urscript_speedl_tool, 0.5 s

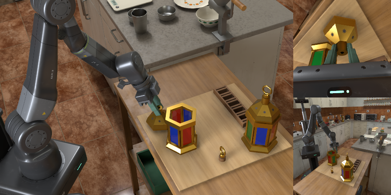R -39 1075 1121, 39 92 -10, 25 0 97, 25. Base. Camera 1976, -5 67 74, 100 8 0

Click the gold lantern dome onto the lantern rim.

speedl(in_tool([-0.016, 0.002, -0.033, 0.00, 0.00, -0.02]), a=5)
rq_move(226)
set_base([0.000, 0.000, 0.000])
